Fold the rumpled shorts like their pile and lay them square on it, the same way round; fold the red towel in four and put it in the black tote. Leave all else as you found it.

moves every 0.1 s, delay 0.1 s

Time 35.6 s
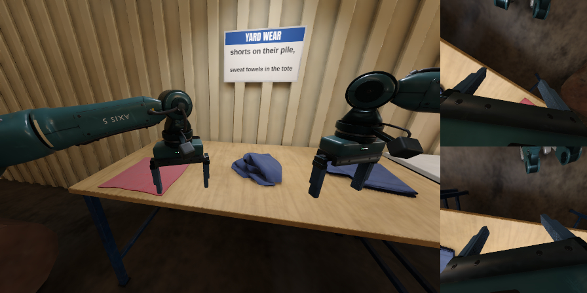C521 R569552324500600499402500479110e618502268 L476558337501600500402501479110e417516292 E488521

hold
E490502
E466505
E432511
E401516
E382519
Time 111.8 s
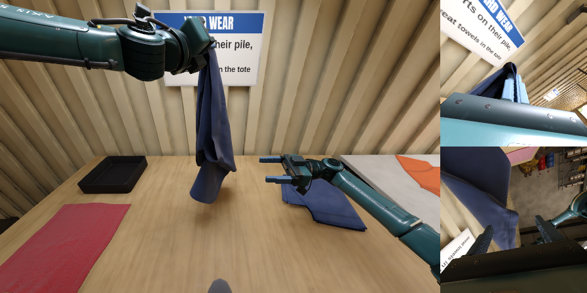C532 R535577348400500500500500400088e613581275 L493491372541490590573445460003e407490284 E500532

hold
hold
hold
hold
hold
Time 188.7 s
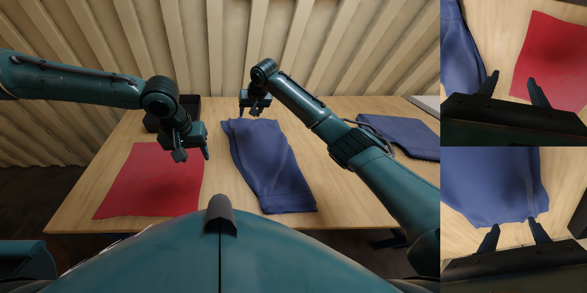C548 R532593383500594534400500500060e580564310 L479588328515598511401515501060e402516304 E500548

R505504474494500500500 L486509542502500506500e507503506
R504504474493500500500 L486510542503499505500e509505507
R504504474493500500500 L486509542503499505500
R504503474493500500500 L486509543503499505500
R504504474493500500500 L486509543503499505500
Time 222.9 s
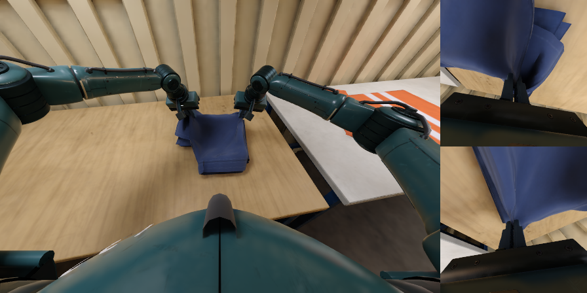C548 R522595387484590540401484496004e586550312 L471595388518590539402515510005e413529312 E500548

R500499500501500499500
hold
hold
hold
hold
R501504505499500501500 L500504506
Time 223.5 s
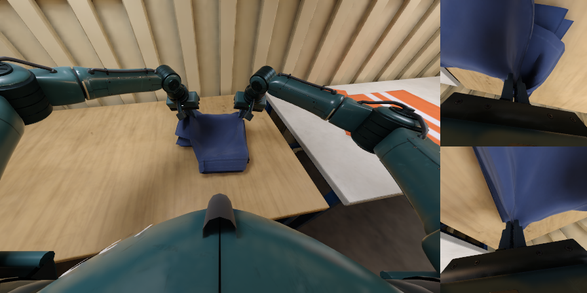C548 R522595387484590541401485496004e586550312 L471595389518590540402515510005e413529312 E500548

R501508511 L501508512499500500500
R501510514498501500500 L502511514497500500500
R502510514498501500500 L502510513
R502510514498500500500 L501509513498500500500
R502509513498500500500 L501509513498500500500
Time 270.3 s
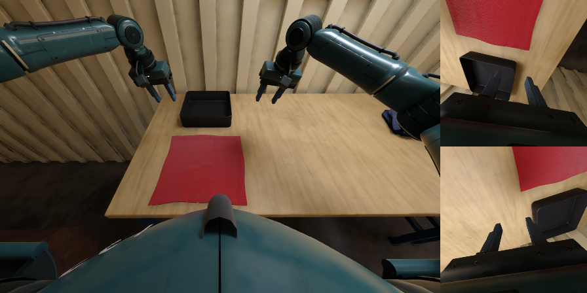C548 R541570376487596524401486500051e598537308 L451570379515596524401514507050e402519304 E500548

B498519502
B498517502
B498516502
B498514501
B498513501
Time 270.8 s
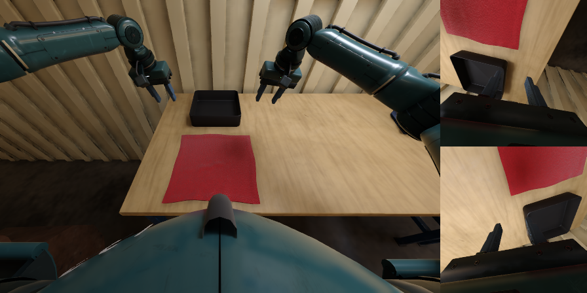C548 R541570377487596524401486500051e597537308 L451570379515596524401514507050e401519304 E500548

B498511501
B499510501
B499509501
B499508501
B499506501
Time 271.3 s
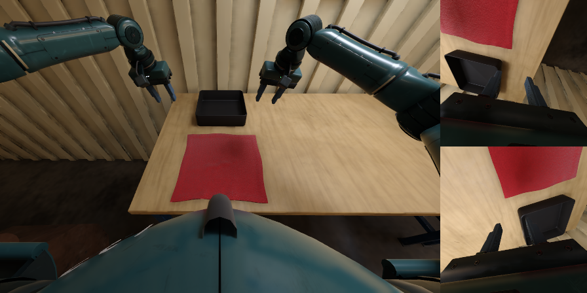C548 R541570377487596524401486500051e597537308 L451570379515596524401514507050e401519304 E500548

B500504500
hold
B500501500
hold
hold
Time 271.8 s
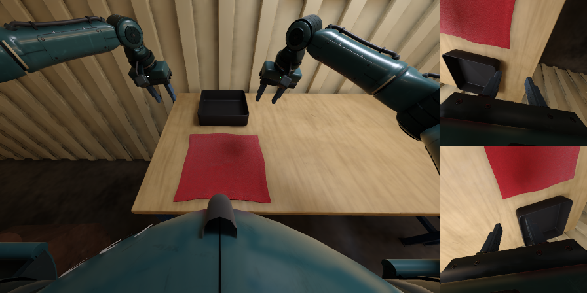C548 R541571376487596524401486500051e597537308 L451570379515596524401514507050e401519304 E500548

hold
hold
R500504500500493499490 L503504500500507501490
R499508501499486497500 L506508500499514503500
R499510502499483496500 L508510501499517504500
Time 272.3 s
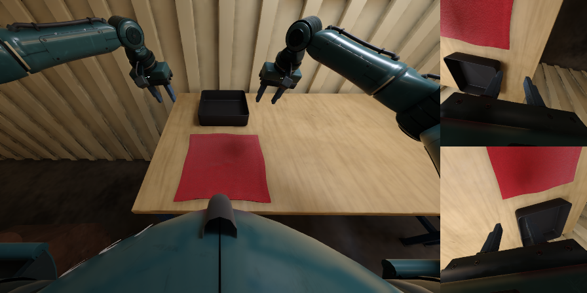C548 R541571377486596523401487493045e598537308 L452572379515596523402512513040e402519305 E500548

R499510502499483496500 L508509501499517503500
R500510501499483497500 L508510500499517503500
R499510500499482497500 L508510500499517503500
R499510501500482497500 L508510500499517503500
R499510501500483496500 L507510501499517503500
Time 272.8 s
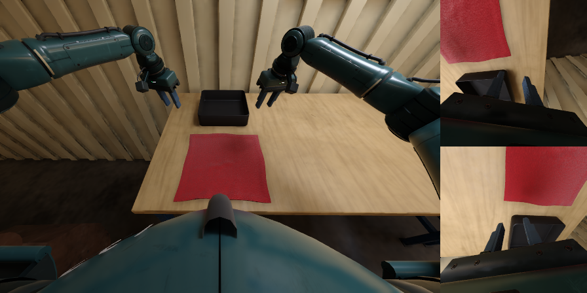C548 R540577377486598516408493461041e595539309 L456577380515598516410507544040e406523308 E500548

R500509501499484496500 L507509501499517504500e511501505
R500509501499483497500 L508510500499517504500
R500510501499483497500 L507509501500516503500
R500510501499483496500 L507510500499516503500
R499510502500483496500 L507509501499517504500
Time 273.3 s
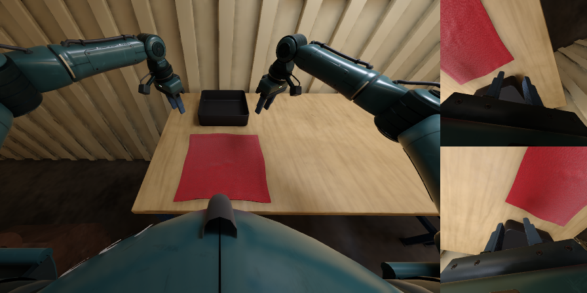C548 R540582378487599510425497434041e591541311 L460582380513599510428503569040e412525311 E500548

R500510502500483496500 L508510500499517504500
R501510501499483497500e494497503 L507510501499517503500
R500509501499483497500e493499503 L506509501499517503500
R499509501499483496500e492502502 L507509500499517503500
R500510501499483496500e492501503 L507510500500516503500
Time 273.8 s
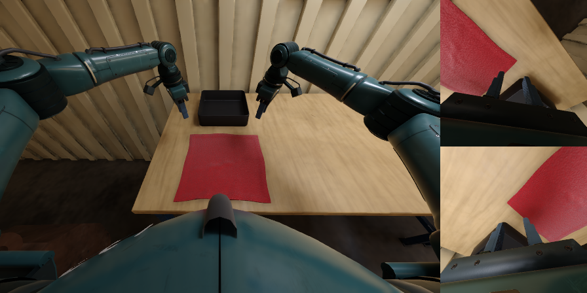C548 R540588378491599505450500414041e588541312 L464588380509599504454500589040e419528314 E500548

R500510502499483497500 L507510501500516503500
R500509502500483497500 L507510501499517504500
R500509501500483496500 L507509501499517504500
R500510501499483496500 L507510501499517503500e515501504
R500509502499483497500 L507509501499517503500e514502503
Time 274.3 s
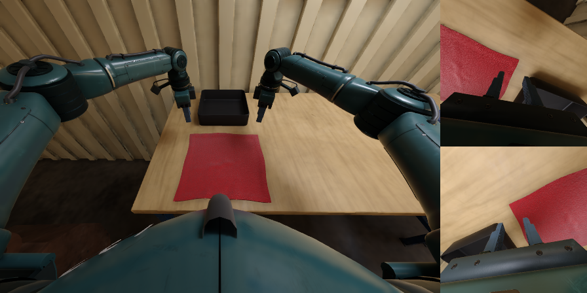C548 R540592379497600501480501402041e583541314 L468592381503600501484500599040e426531317 E500548

R500511502499484497500 L506510501499516503500e514504503
R500518501499490498500 L504518501499509502500e510511502
R501525501498497499500 L501524502498503501500e510516502
R501528502498500500500 L500528502e512516503
R500528502497500500500 L500529501498500500500
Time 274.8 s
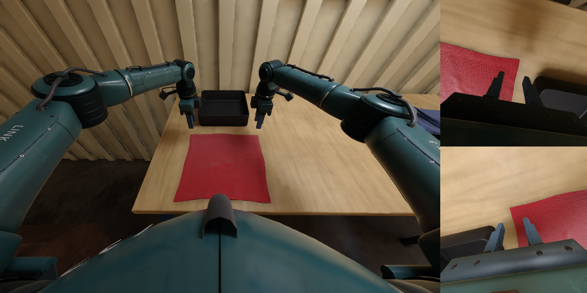C548 R540602380500600498498498400041e579545315 L470602381500600498502502600040e433536318 E500548

R500528502 L500528501497500500500
R500527501498500500500 L500526501497500500500
R501516501 L501516501
hold
R500499500500500499500
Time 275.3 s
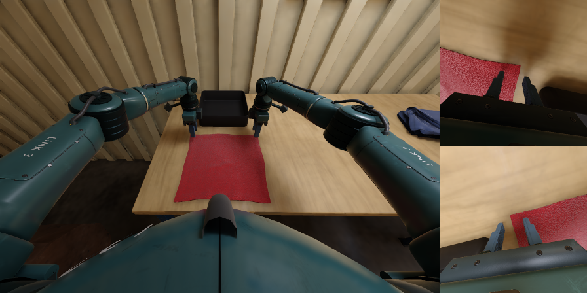C548 R540615381499600494498494400041e573551316 L470615382500600494502506600040e440545318 E500548

hold
R499500500500500500500
L500501500
R498505499 L500505500
R497510498 L499509501
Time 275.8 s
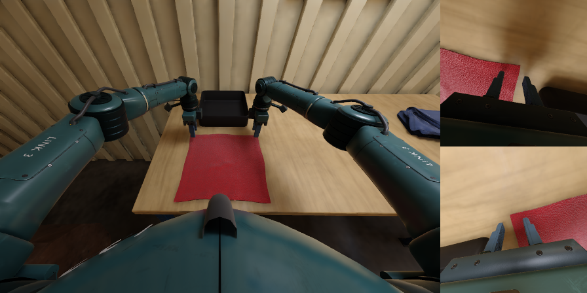C548 R540615381500600494498494400041e572551316 L470615382500600494502506600040e440545318 E500548

R496512498 L499511501
R496511498 L500511500
R498508499 L500509500
R500506500 L500506500
R500506500 L500505500
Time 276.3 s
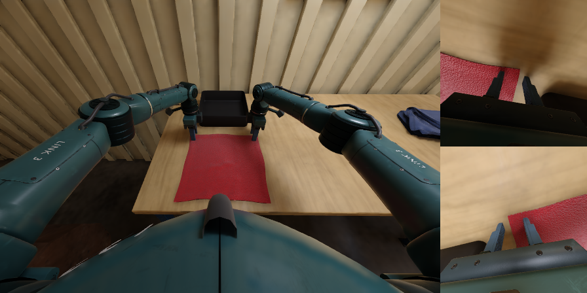C548 R538620380500600494498494400041e571554316 L469620382500600494502506600040e442548318 E500548

R500507500 L500506500
hold
hold
R500506498499500500494 L500505499499500500495
R500505497499500500488 L500504498499500500489
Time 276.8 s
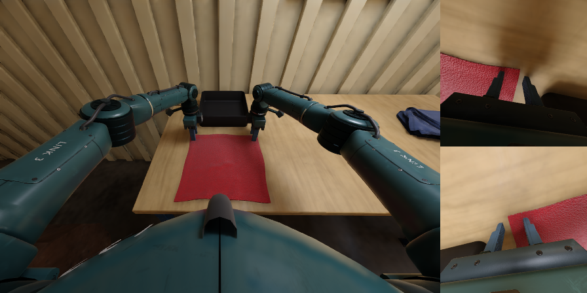C548 R538620380500600494498494400041e570554316 L470620383500600494502506600040e443549318 E500548

R500504497 L500504496
R500505498499500500494 L500504497498500500492
R500505497 L500504497
R500505497499500500493 L500504497498500500493
R500505496498500500500 L500504496498500500500
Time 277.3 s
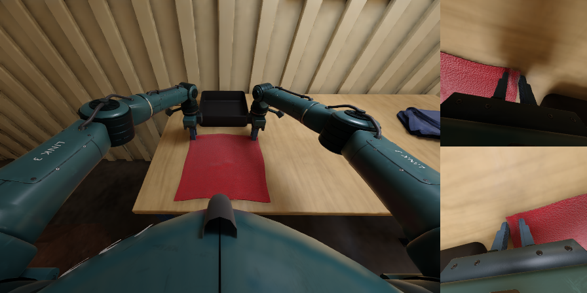C548 R538620378500600492498492400019e571554316 L470620381500600492502508600019e442549318 E500548

R501505497497500500494 L500504497498500500494
R501505496 L500504496497500501500
R501505497498500500497 L500504497498500501497
R500505496 L500503496
R500505497499500500495 L499504496
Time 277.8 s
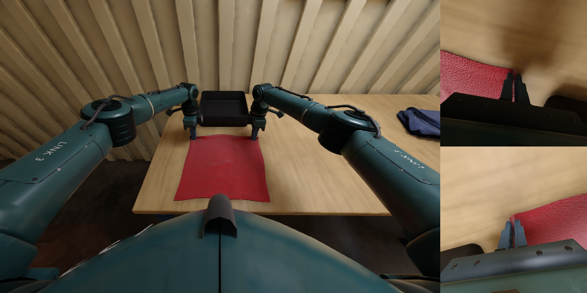C548 R538620377500599488498488401006e571554316 L470620379499599488502512599007e443549318 E500548

hold
hold
R501505498 L500503499499499500500
hold
hold
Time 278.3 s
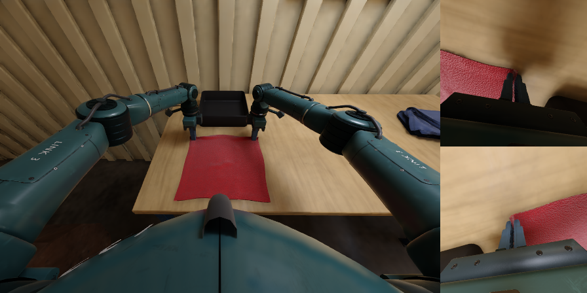C548 R538620376500599488499488401004e571554315 L469620379500599488502512599006e441549318 E500548

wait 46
R500501497500500500500 L500500498501500500500
R500497495501500500500 L500496496
R500494495502500500500 L499493495502500500500
R500490495503500500500 L500489495503500500500
R500484493503500500500 L499484493503500500500e479483499
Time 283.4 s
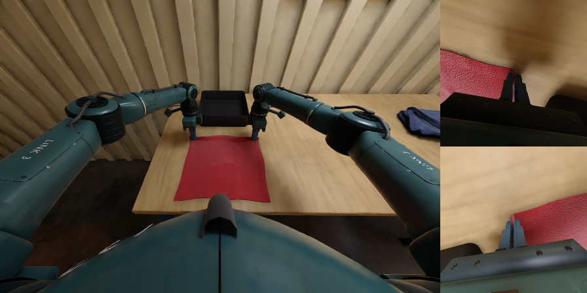C548 R538618374500600490498490401004e576554314 L469618377500599490502510599006e436547318 E500548

R500481490503500500500e521493496 L500481491504500499495
R500486493e514491497 L499487493
Re505495499
R500501500500500500500 L500501500
hold
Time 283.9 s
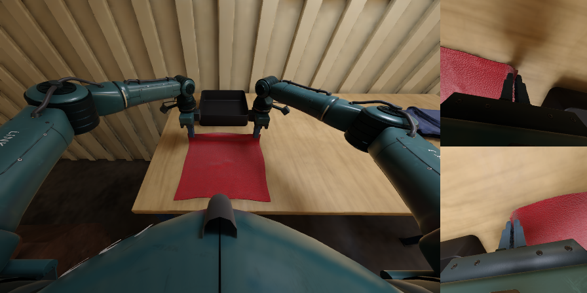C548 R538611372500600495498495400004e583550313 L469611374500600495502505600006e427539317 E500548

hold
hold
hold
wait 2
R499493493502500500500 L500493493502500500500
R499486486503500500500 L500487487503500500500
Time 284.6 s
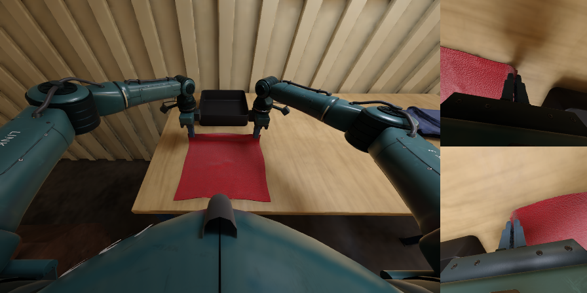C548 R538611371500600495498495400004e583550313 L469611374500600495502505600004e427539317 E500548

R499483483504500500500 L499483483504500500500
R499484484504500500500 L499484483504500500500
R499484484503500501500 L499484484504500500500
R499484483503500501500 L500484484504500500500
R500486481504500500500 L500486482504500500500
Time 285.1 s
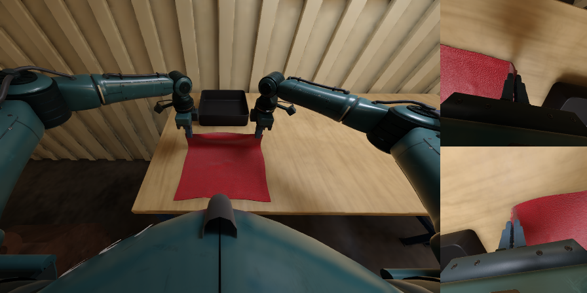C548 R538603363500600502498502400004e593548309 L469603366500600502502498600004e416533314 E500548

R500489478504500500500 L500489478504500500500e484487492
R499491477504500500500 L499490477504500500500
R499491477504500500500 L499490477505500500500
R499491477504500500500 L499491477505500500500
R499491477505500500500 L500491477504500500500
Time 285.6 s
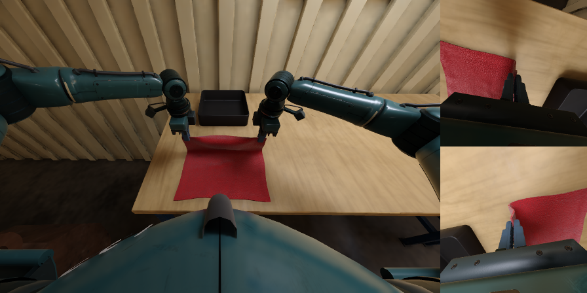C548 R538597352500600510498510400004e602546304 L469597354500599510502490599004e407527309 E500548

R499496477505500500500 L499496477504500500500
R498501477504500500500 L498501478505500500500
R498504476504500500500 L498504477505500499500
R498504477504500500500 L499504477504500499500e491497493
R498504477504499500500 L499504477504500500500
